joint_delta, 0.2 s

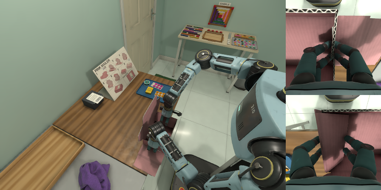R joints 82 27 -119 93 79 -58 -18, 431 -104 808, 0 1 -100, 1 100 1, 52, tips 18 -34 131, 19 34 132, -19 34 132, -19 -34 131. L joints 17 10 -34 88 17 -97 -57, 434 103 779, 0 0 -100, 1 100 0, 0, tips 18 4 130, 19 -8 130, -19 -4 130, -19 8 130. Torso joints 756. Base. Camera 343 461 1636, 29 -62 -72, -90 -43 0

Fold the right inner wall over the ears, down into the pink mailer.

R497501498496498503497495t500505501i500500500m500500500r500505500 L500499499495499504499500t500476484i499536471m500536471r499464472 B500500500
